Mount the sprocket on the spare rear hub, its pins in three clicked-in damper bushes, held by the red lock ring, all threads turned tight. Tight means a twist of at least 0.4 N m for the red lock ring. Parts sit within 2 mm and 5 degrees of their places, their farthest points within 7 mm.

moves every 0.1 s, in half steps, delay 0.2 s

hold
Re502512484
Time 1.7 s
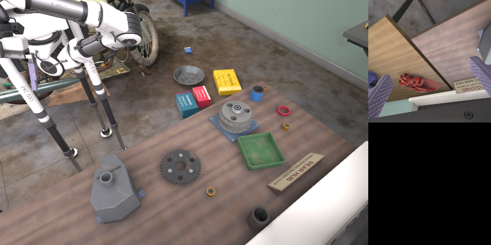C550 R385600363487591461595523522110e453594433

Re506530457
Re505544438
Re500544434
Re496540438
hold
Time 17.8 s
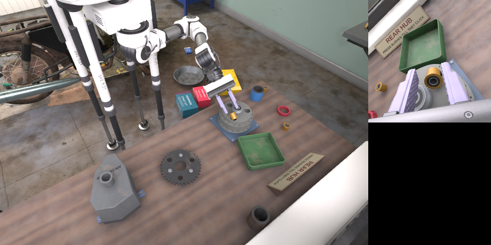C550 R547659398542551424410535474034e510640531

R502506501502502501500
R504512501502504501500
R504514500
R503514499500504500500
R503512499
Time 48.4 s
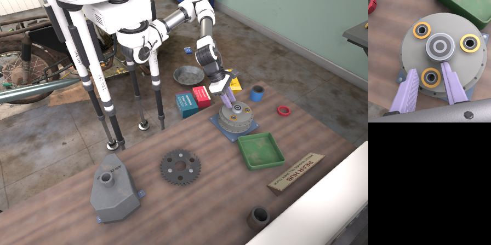C550 R550666414549583475455500411033e519607519

hold
hold
R502500501500500500481
hold
hold
hold
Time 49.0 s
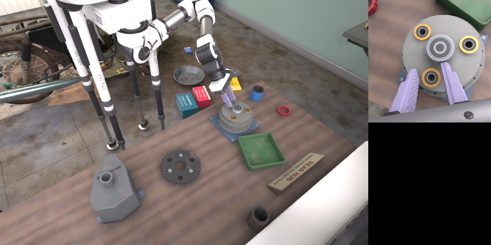C550 R550665414549583475455500411024e518607519

hold
R500506500
R500514500
R501520498
R503524499
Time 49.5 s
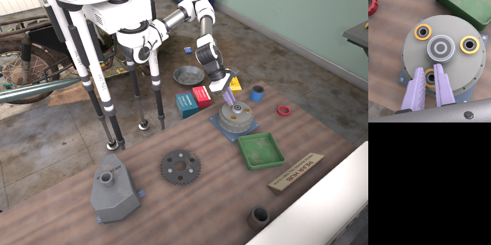C550 R550666414549583475455500411014e519607519

R505532498
R505540498
R506542496
R506540496
R505530498
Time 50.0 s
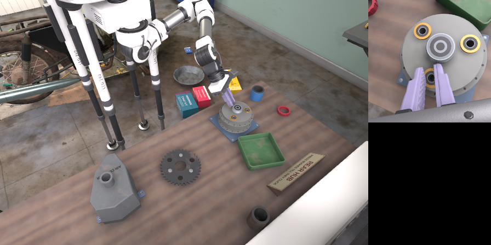C550 R550666414551582474455500411014e519608519

R503518499
R500504500
R500492500501500503519
R500490500
hold
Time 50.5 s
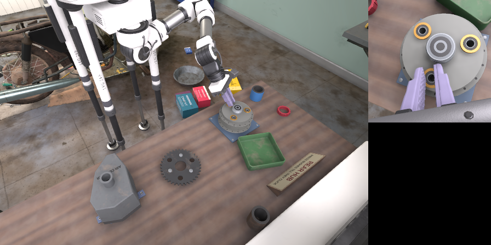C550 R550666414550583475455500411014e518608519

hold
hold
hold
hold
R500508500
R500514500
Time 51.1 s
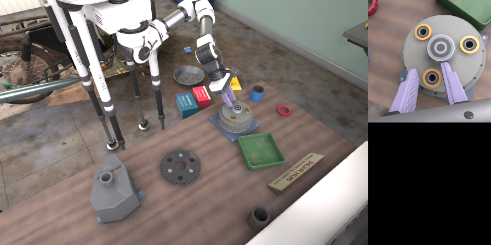C550 R550665414550583475455500411033e518607519

R498512499
hold
hold
R500500500500500500483
hold
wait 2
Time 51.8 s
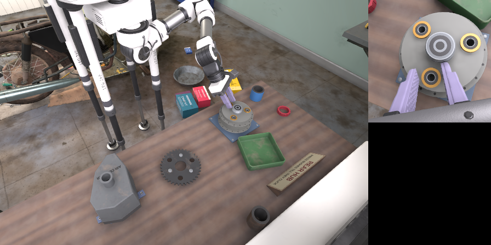C550 R550667414550583475455500411033e519608519

hold
hold
hold
R500498500
R500496500
hold
hold
R500496500500500500510
R500496500500500500506
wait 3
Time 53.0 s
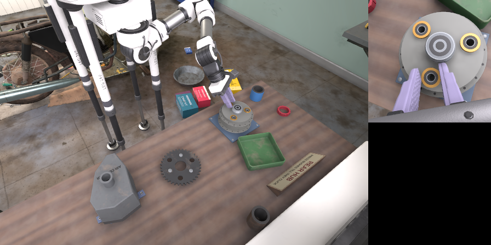C550 R550666414549583475455500411029e519608519

hold
R498496499
R497484497
R485470483e504476484
R465462463500502500500e514464465
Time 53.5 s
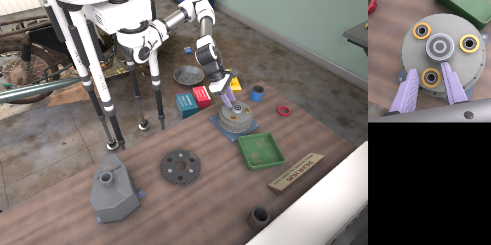C550 R550664414549583475455500411033e519607519

R447466443500502500540
R435476430501502503540e546488421
R430490421501502503540e557510404
R429504419500504500540e552504396
R427514418500504500540
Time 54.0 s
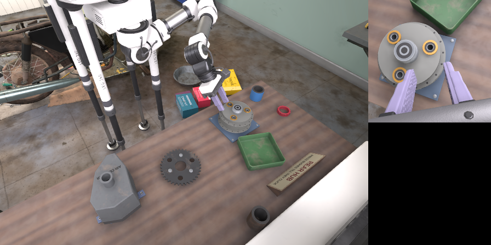C550 R534657396548584475453500411061e527602502

R428520420499502502532
R427526422499502502500
R429528423500504500500e523520376
R430528421500504500500e520544371
R430530421
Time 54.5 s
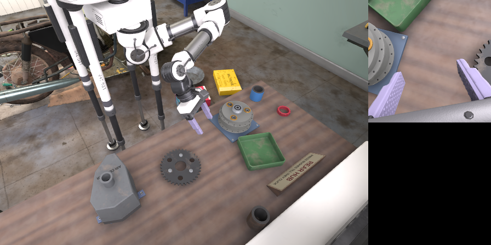C550 R516663377547584474451500413090e536602469

R431530424499502502500
R432528426499504502500
R439528436
R452526447
R467524464499502502500
